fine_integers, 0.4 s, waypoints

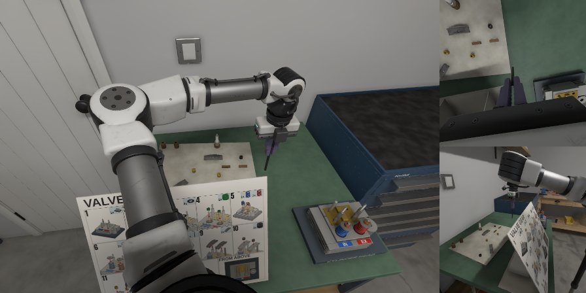R 683 -228 190, 1 0 -100, 1 -100 0, 7. Base. Camera 251 -11 658, 71 -10 -70, -13 -99 0
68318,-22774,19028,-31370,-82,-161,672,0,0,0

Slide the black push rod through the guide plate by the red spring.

59182,-34461,19626,-31398,-69,-129,487,-5,-8,0
